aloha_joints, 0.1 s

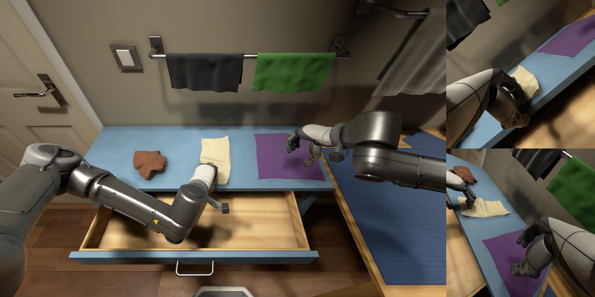R joints 36 79 -51 139 43 -53 49, 529 -245 953, 7 4 -100, 86 50 8, 47, tips 13 19 134, 25 82 135, 6 83 135, -11 83 131. L joints 58 40 -103 128 -7 -90 110, 504 42 827, 29 -4 -96, -95 13 -29, 46, tips 14 -22 134, 25 -83 135, 6 -85 135, -11 -82 131. Torso joints 714. Base. Head 0 47. Camera 134 -1 1412, 68 0 -73, 0 -100 0
[1.015, 0.690, -1.801, 2.237, -0.121, -1.575, 1.927, 0.44, 0.014, -0.022, 0.134, 0.025, -0.083, 0.135, 0.006, -0.085, 0.135, -0.011, -0.082, 0.131, 0.635, 1.378, -0.889, 2.434, 0.749, -0.925, 0.863, 0.45, 0.013, 0.019, 0.134, 0.025, 0.082, 0.135, 0.006, 0.083, 0.135, -0.011, 0.083, 0.131, 0.714, 0.000, 0.000, 0.000, -0.001, 0.820]

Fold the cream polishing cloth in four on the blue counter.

[1.002, 0.685, -1.812, 2.234, -0.164, -1.588, 1.936, 0.33, 0.015, -0.034, 0.132, 0.024, -0.076, 0.134, 0.006, -0.081, 0.134, -0.011, -0.078, 0.131, 0.636, 1.377, -0.889, 2.434, 0.749, -0.925, 0.864, 0.45, 0.014, 0.019, 0.134, 0.025, 0.081, 0.135, 0.006, 0.082, 0.135, -0.011, 0.082, 0.131, 0.714, 0.000, 0.000, 0.000, -0.003, 0.821]
